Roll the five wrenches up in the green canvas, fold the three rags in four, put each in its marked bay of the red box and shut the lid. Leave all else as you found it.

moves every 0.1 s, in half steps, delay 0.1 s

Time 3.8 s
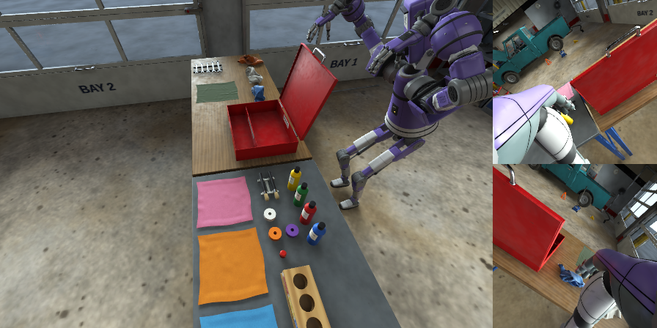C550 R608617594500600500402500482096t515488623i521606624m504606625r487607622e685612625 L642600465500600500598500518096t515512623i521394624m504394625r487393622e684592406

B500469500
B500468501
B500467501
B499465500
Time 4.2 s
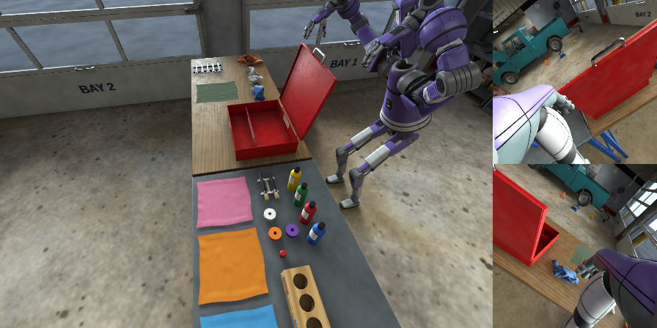C550 R605617607500600500402500482096t515488623i521606624m504606625r487607622e683612639 L639600478500600500598500518096t515512623i521394624m504394625r487393622e682592420

B499465500
B500465500
B500464500
B500463500
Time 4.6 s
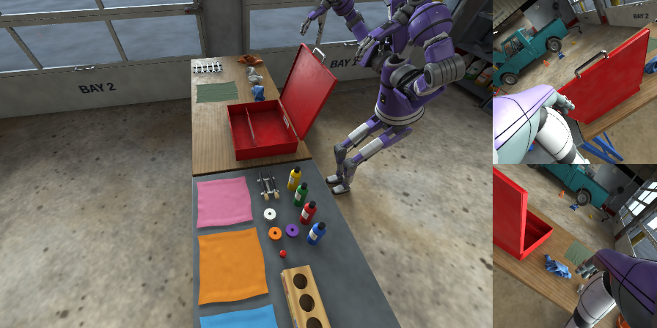C550 R603617623500600500402500482096t515488623i521606624m504606625r487607622e680612654 L637600494500600500598500518096t515512623i521394624m504394625r487393622e679592435

B500461501
B500461501
B500460500
B499460500
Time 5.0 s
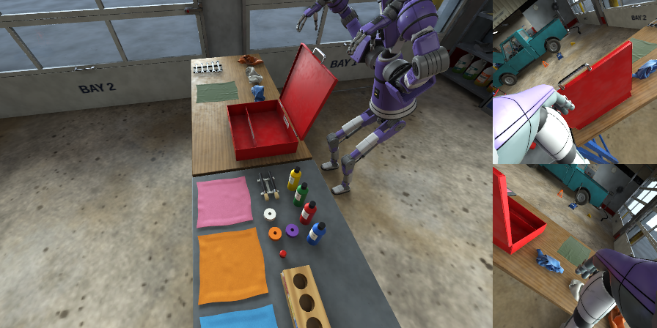C550 R600617640500600500402500482096t515488623i521606624m504606625r487607622e677612670 L634600510500600500598500518096t515512623i521394624m504394625r487393622e676592451

B499460500
B500460500
B500459500
B500460501
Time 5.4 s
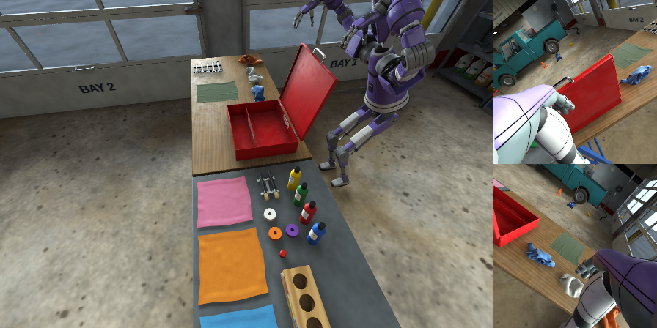C550 R597617657500600500402500482096t515488623i521606624m504606625r487607622e674612688 L631600528500600500598500518096t515512623i521394624m504394625r487393622e673592469

B500460501
B500460500
B499460500
B499460500
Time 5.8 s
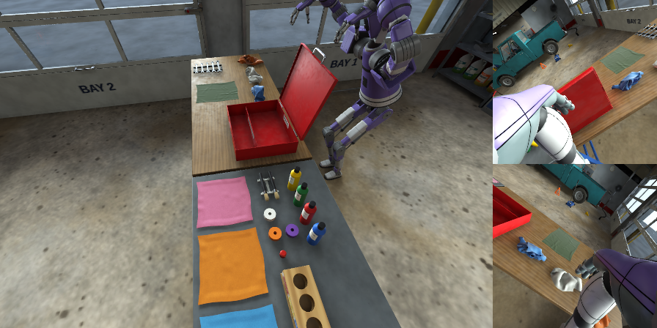C550 R593617675500600500402500482096t515488623i521606624m504606625r487607622e671612706 L627600545500600500598500518096t515512623i521394624m504394625r487393622e670592487

B500460500
B500460500
B500461501
B500460501
